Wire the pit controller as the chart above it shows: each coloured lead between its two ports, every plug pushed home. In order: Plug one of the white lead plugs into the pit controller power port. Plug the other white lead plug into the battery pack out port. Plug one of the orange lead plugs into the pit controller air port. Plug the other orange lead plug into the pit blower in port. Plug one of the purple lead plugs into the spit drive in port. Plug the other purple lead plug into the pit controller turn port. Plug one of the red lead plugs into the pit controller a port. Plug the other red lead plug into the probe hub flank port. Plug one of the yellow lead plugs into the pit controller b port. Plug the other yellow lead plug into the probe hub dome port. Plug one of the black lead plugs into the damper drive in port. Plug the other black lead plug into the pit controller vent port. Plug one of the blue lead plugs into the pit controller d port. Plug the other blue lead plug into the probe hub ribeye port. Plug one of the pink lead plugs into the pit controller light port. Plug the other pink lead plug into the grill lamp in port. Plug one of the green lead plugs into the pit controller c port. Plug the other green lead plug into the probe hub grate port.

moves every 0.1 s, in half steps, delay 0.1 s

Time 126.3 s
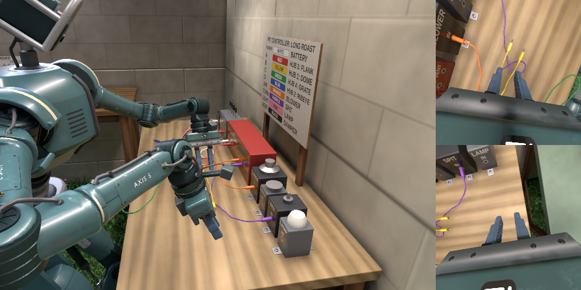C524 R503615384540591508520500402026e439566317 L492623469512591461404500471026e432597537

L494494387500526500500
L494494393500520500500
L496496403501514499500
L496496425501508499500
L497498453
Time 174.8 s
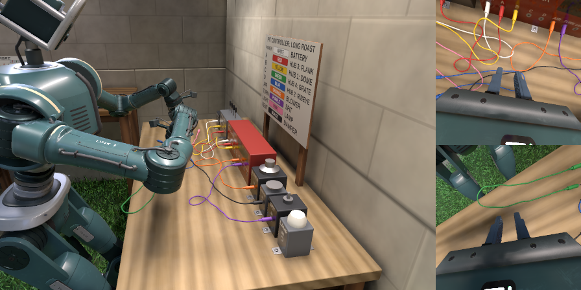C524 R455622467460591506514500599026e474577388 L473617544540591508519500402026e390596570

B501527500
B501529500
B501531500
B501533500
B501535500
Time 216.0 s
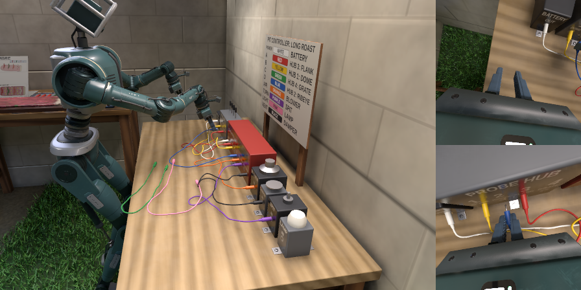C524 R497637608540591508518500402010e446589534 L454617660540591508519500402026e371596688

hold
hold
hold
hold
hold
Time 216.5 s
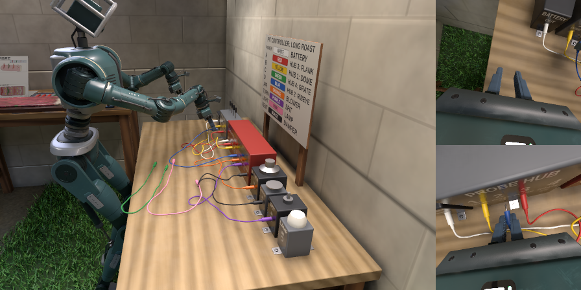C524 R497637608540591507518500402010e446589534 L454617660540591508519500402026e371596687

hold
R506500505
R512500508
R514500508
R517500505
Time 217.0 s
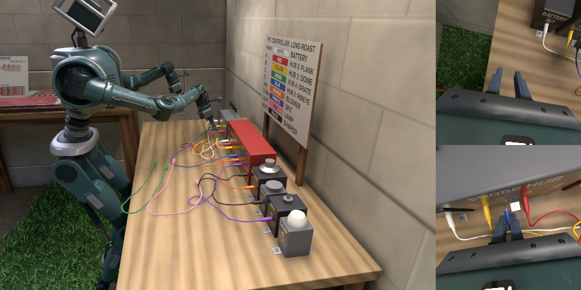C524 R499637608540591507518500402010e446588536 L454617660540591508519500402026e371596688

R523498505
R526498505
R526500505
R526500505
hold
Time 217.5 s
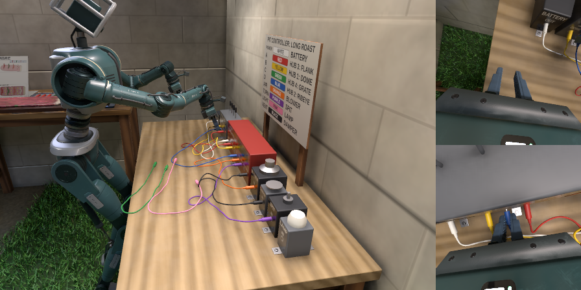C524 R502637609538592507518500402010e445585540 L453617660540591508519500402026e371596687

hold
R506500500
R497500500e508502483
R496500499
hold
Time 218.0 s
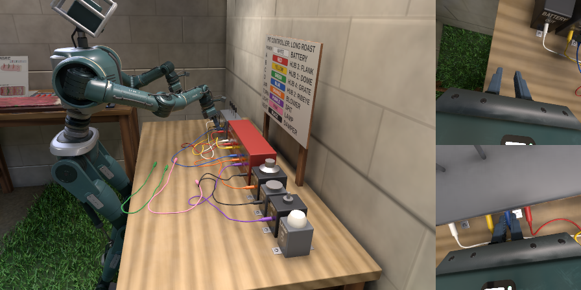C524 R503637609540591507518500402010e445585540 L454617660540591508519500402026e371596688

hold
hold
R500500500
R501500501499500501516
R503500500
hold
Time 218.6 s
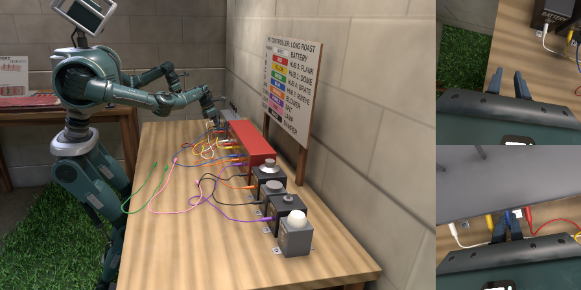C524 R503637609540592507518500402010e445584540 L454617660540591508519500402026e371597688

hold
hold
hold
R501500501
hold
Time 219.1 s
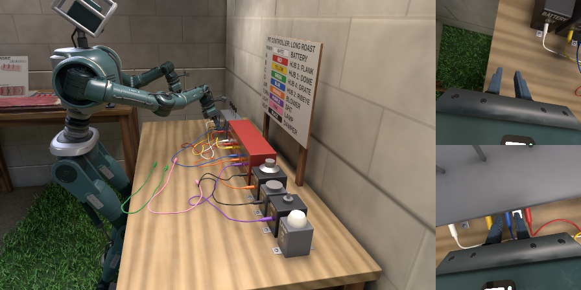C524 R504637609540591507518500402026e445584540 L454617660540591508519500402026e371597688

R497498500
R487486496
R479470491500496500500
R470460474501480499500
R465460456500462500500
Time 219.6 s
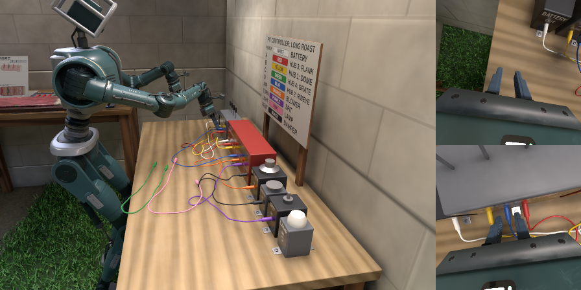C524 R501632608540591509521500402026e447585537 L454617660540591508519500402026e371597688

R464472436500450500500
R467484430500442500500
R470492427499438501500
R472494430499438501500
R475494433500436500500e496494403
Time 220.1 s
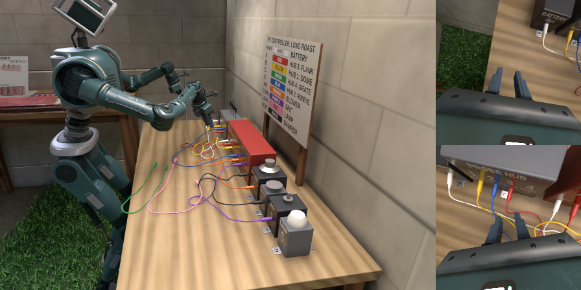C524 R491627591531591526565500424026e451588509 L454617660540591508518500402026e371597688

R474494434500436500500
R474494434499434501500
R475494436500434503500
R477494434501434501500
R475494433500434500500
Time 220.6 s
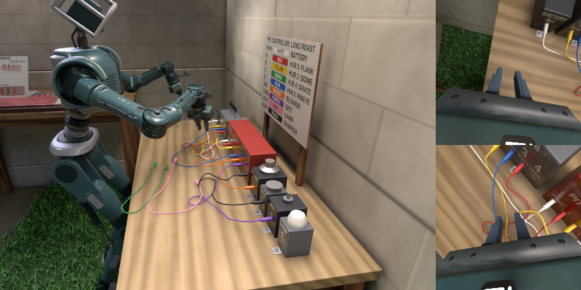C524 R484625572508591540598500480026e447586483 L454617660540591508519500402026e371596688

R471492429500436500500
R470492427500438500500
R468492426500446500500
R467492427500458500500
R473494441500476500500
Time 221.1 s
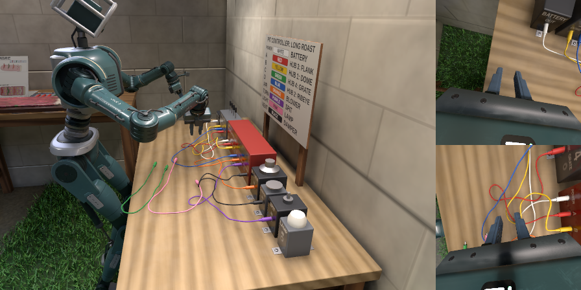C524 R476623555489591540596500528026e443584472 L454617660540591508519500402026e371596688

R480496460
R490500482
R497500494
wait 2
B500499500
B500495500
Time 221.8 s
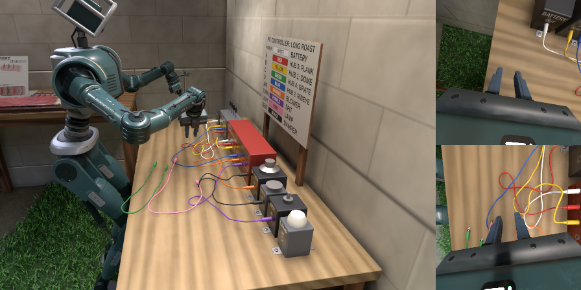C524 R472622547486591539594500534026e438583465 L454617660540591508519500402026e371596688

B500490500
B500485500
B500481500
B500477500
B500473500
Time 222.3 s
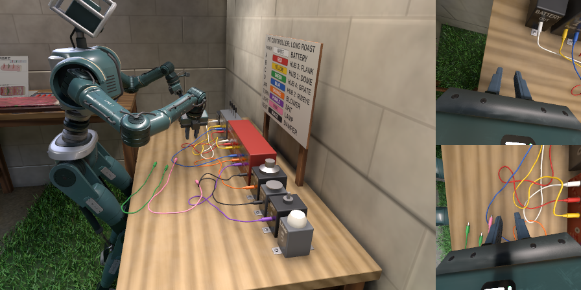C524 R474622541486591539594500534026e440583456 L455617653540591508519500402026e372596679

B500469500
B500467500
B500465500
B500463500
B500462500
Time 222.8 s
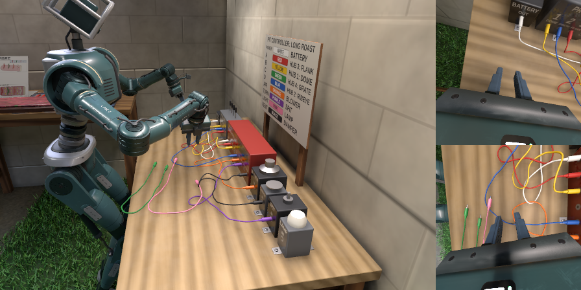C524 R477622525486591539594500534026e443583443 L458617638540591508519500402026e375596665

B500463500
B500464500
B500465500
B500466500
B500469500
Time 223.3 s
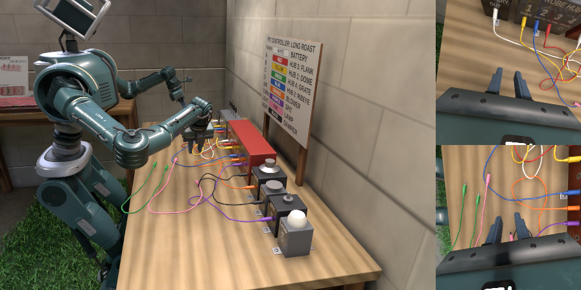C524 R480622506486591539594500534026e446583423 L461617619540591508519500402026e378596646

B500473500
B500477500
B500481500
B500485500
B500489500
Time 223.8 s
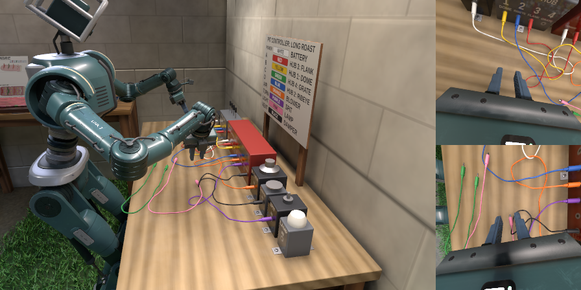C524 R483622492486591539594500534026e449583409 L464617605540591508519500402026e381596632

hold
hold
hold
hold
hold
